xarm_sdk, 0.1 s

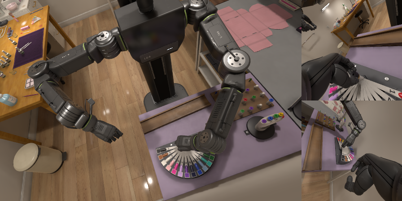R 419 -312 211, 0 0 -100, 65 76 0, 6, tips 15 26 91, 15 53 92, 5 37 62, -8 34 56, -18 33 50. L 528 -50 70, 0 0 -100, 53 85 0, 15, tips 13 -26 105, 20 -53 105, 5 -53 106, -9 -36 47, -18 -35 43. Base. Camera 684 -107 809, -51 -2 -86, 30 93 -20
right.set_servo_cartesian([419.1, -311.8, 210.8, 179.9, 0.0, 139.3])
right.set_gripper_position(61)
right.move_thumb(14.7, 26.3, 90.9)
right.move_index(14.9, 52.7, 91.9)
right.move_middle(5.1, 36.8, 62.4)
right.move_ring(-8.3, 34.0, 55.6)
right.move_little(-17.7, 33.2, 49.6)
left.set_servo_cartesian([527.7, -50.1, 70.2, -180.0, 0.1, 148.3])
left.set_gripper_position(156)
left.move_thumb(12.8, -25.8, 104.7)
left.move_index(20.2, -53.1, 105.3)
left.move_middle(4.7, -53.2, 105.5)
left.move_ring(-8.5, -35.8, 46.9)
left.move_little(-18.2, -34.7, 43.0)
base.move(0.0, 0.0, 0.0)

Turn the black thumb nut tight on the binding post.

right.set_servo_cartesian([419.0, -311.6, 210.8, 179.9, 0.0, 139.3])
right.move_thumb(14.7, 26.4, 90.9)
right.move_index(14.9, 52.5, 91.8)
right.move_middle(5.0, 36.9, 61.9)
right.move_ring(-8.3, 34.0, 55.1)
right.move_little(-17.9, 33.3, 49.3)
left.set_servo_cartesian([527.8, -50.0, 70.3, -180.0, 0.0, 149.6])
left.set_gripper_position(172)
left.move_thumb(12.8, -24.7, 104.8)
left.move_index(20.3, -54.6, 105.3)
left.move_middle(4.7, -54.2, 105.6)
left.move_ring(-8.6, -34.6, 46.7)
left.move_little(-18.2, -33.5, 42.9)
base.move(0.0, -0.1, 0.0)
